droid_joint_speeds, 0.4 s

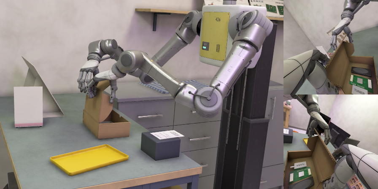R joints 29 25 -12 104 56 -79 -12, 661 -164 179, 0 22 -97, 67 73 17, 71, tips 11 7 134, 24 94 136, 6 94 135, -11 94 132. L joints 35 17 -32 104 36 -72 13, 652 -7 180, 3 -22 -97, -74 65 -17, 70, tips 11 -7 134, 25 -93 135, 7 -94 135, -11 -94 132. Torso joints 861. Base. Camera 1051 1382 522, -38 -90 -22, -93 37 6

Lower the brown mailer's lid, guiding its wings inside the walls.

[-0.34, -0.03, 0.11, 0.26, 0.07, 0.32, -0.31, 0.34, 0.000, 0.000, 0.000, 0.000, 0.000, 0.000, 0.000, 0.000, 0.000, 0.000, 0.000, 0.000, -0.33, 0.02, -0.06, 0.25, -0.24, 0.38, -0.16, 0.36, 0.003, -0.003, 0.000, 0.000, 0.000, 0.000, 0.000, 0.000, 0.000, 0.000, 0.000, 0.000, 0.000, 0.000, 0.000, 0.000]
